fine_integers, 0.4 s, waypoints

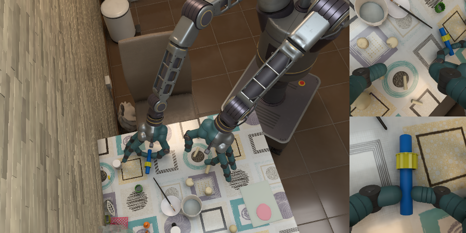R 993 -326 13, 51 6 -86, 47 -85 22, 13, tips 0 -24 208, 37 123 233, 0 17 211, -37 123 233. L 918 -56 256, 38 -26 -89, 3 -96 29, 75, tips 0 53 232, 37 -164 207, 0 -50 235, -37 -164 207. Camera 1369 235 1669, -35 -31 -89, -55 83 -7
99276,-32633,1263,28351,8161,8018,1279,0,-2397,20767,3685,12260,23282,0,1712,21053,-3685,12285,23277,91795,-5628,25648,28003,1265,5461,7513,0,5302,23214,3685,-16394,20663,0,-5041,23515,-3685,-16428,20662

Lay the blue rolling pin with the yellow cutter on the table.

99345,-32654,1547,28360,8182,8000,1322,0,-2515,20781,3685,12319,23299,0,1816,21067,-3685,12353,23247,91823,-5601,25619,28007,1284,5459,7561,0,5377,23211,3685,-16398,20658,0,-5047,23508,-3685,-16415,20675
